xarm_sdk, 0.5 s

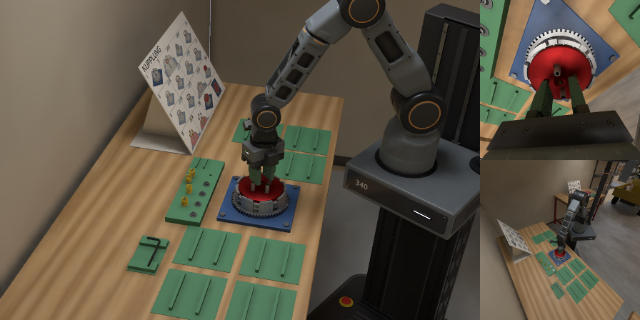R 323 -259 94, 0 0 -100, -96 26 0, 30. Base. Camera 1421 600 1088, -63 -54 -56, -67 74 4
arm.set_servo_cartesian([323.0, -258.8, 93.6, 179.8, 0.2, -105.4])
arm.set_gripper_position(274)
base.move(0.0, 0.0, 0.0)

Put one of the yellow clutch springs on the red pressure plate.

arm.set_servo_cartesian([367.2, -295.6, 111.1, 179.4, 0.3, -105.4])
arm.set_gripper_position(247)
base.move(-0.1, 0.0, 0.0)
